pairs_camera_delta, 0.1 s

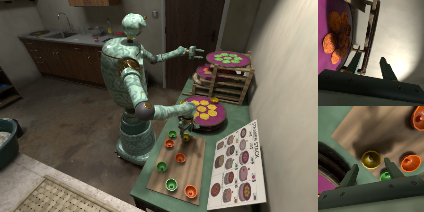R 180 181 1001, 5 80 60, -74 43 -52, 70. L 399 -475 1393, 87 28 -40, -4 -78 -63, 51. Base. Camera 837, -4 -78 -62

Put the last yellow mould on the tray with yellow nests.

R: position x=+0 y=+2 z=+1 rotation rx=-0.1 ry=+0.1 rz=+0.0 | L: position x=+4 y=+2 z=-2 | base forward=+0 left=+0 turn_left=+0.0
